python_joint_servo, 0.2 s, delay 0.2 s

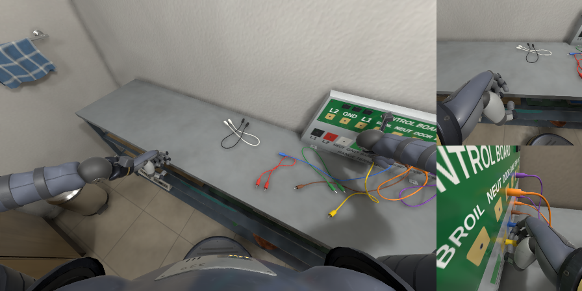R joints 90 78 -121 88 39 -76 170, 466 -679 78, 49 -35 -80, -58 -81 0, 1, tips 14 35 106, 18 57 109, 7 45 62, -10 44 55, -22 42 50. L joints 73 79 -104 128 52 -20 68, 410 183 91, -10 -57 -82, -98 18 0, 13, tips 17 -27 107, 17 -67 107, 7 -44 74, -10 -40 66, -22 -39 60. Torso joints 750. Base. Head -2 52. Camera 122 -1 595, 62 -2 -78, -3 -100 0
right.servo_j([1.568, 1.357, -2.103, 1.530, 0.683, -1.320, 2.960])
right.gripper.move(0.001)
right.move_thumb(0.014, 0.035, 0.106)
right.move_index(0.018, 0.057, 0.109)
right.move_middle(0.007, 0.045, 0.062)
right.move_ring(-0.010, 0.044, 0.055)
right.move_little(-0.022, 0.042, 0.050)
left.servo_j([1.273, 1.372, -1.813, 2.239, 0.906, -0.356, 1.192])
left.gripper.move(0.013)
left.move_thumb(0.017, -0.027, 0.107)
left.move_index(0.017, -0.067, 0.107)
left.move_middle(0.007, -0.044, 0.074)
left.move_ring(-0.010, -0.040, 0.066)
left.move_little(-0.022, -0.039, 0.060)
torso.move(0.750)
base.move(0.000, 0.000, 0.000)
head.move(-0.033, 0.903)

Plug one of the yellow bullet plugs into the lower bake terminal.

right.servo_j([1.562, 1.333, -2.100, 1.491, 0.694, -1.300, 2.949])
right.gripper.move(0.000)
right.move_thumb(0.020, 0.058, 0.091)
right.move_index(0.023, 0.034, 0.091)
right.move_little(-0.022, 0.042, 0.049)
left.servo_j([1.274, 1.364, -1.813, 2.233, 0.909, -0.359, 1.193])
left.move_index(0.018, -0.067, 0.107)
left.move_little(-0.021, -0.039, 0.059)
